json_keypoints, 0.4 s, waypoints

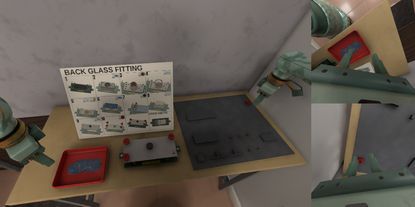R 529 -557 65, 1 2 -100, -48 87 1, 33. L 346 317 128, -1 0 -100, 71 71 -1, 56. Base. Head -7 49. Camera 153 -9 547, 66 -8 -75, -12 -99 0
{"right": {"points": [528.2, -559.3, 184.7, 541.9, -580.3, 64.4, 516.3, -534.1, 65.1]}, "left": {"points": [347.8, 316.7, 248.3, 373.2, 343.8, 127.9, 319.3, 289.6, 128.7]}, "base": [0.0, 0.0, 0.000], "head": [-0.119, 0.849]}

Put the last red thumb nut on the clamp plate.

{"right": {"points": [529.2, -558.7, 170.3, 543.9, -580.3, 50.3, 518.3, -534.6, 50.4]}, "left": {"points": [347.5, 316.9, 248.3, 372.9, 344.0, 128.0, 319.0, 289.8, 128.7]}, "base": [-0.1, 0.0, 0.000]}
